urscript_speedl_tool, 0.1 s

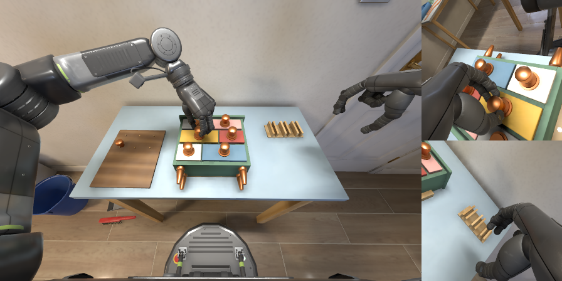R 344 239 247, 0 100 0, -33 0 94, 55, tips 15 12 125, 24 81 125, 6 82 125, -10 40 66, -22 39 59. L -39 333 297, 0 100 0, -76 0 65, 20, tips 16 -29 124, 24 -64 125, 6 -64 125, -10 -42 56, -22 -42 51. Base. Head 0 46. Camera 468, 0 80 60, 100 0 0

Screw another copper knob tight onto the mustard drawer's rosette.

speedl(in_tool([-0.003, -0.002, 0.001, 0.00, 0.00, 0.00]), a=5) # right
rq_move(110) # right
set_thumb([0.000, 0.000, 0.000]) # right
set_index([0.000, 0.000, 0.000]) # right
set_middle([0.000, 0.000, 0.000]) # right
set_ring([0.000, 0.000, 0.000]) # right
set_little([0.000, 0.000, 0.000]) # right
speedl(in_tool([0.000, 0.000, 0.000, 0.04, 0.00, 2.02]), a=5) # left
rq_move(242) # left
set_thumb([0.000, 0.000, 0.000]) # left
set_index([0.000, 0.000, 0.000]) # left
set_middle([0.000, 0.000, 0.000]) # left
set_ring([0.000, 0.000, 0.000]) # left
set_little([0.000, 0.000, 0.000]) # left
set_base([0.000, 0.000, 0.00])
set_head([0.00, 0.00])
